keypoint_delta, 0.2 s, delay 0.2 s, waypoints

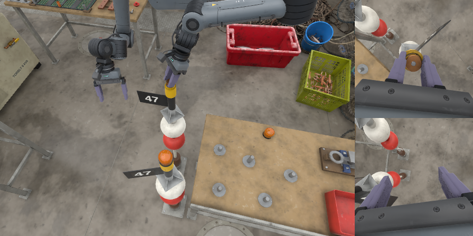R -286 698 522, 5 90 -43, -100 0 -10, 94. L -43 647 567, -34 93 -16, -43 0 90, 32. Base. Camera 1808, -1 86 51, 100 1 0

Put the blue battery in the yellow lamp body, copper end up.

R499500500501500502501500499 L500505500487500527513500473 B500500500
